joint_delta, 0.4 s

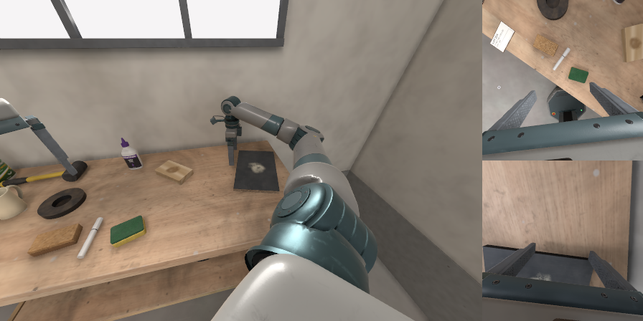R joints 37 74 -24 92 77 -105 -20, 506 -633 47, -1 0 -100, 47 -88 0, 128. L joints 114 9 -91 79 -67 97 -109, 603 -32 290, 0 0 -100, 0 -100 0, 128. Torso joints 685. Camera 102 -76 543, 42 -67 -61, -84 -54 0

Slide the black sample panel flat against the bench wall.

R496493494492490513492500 L500499500498500500499500
